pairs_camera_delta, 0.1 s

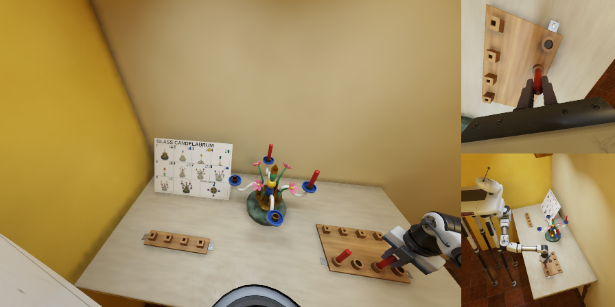R 543 361 522, 1 79 62, 42 56 -72, 17. Base. Camera 1484, 0 -79 -62

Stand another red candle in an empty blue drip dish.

position x=+0 y=-6 z=-5 grip=-17
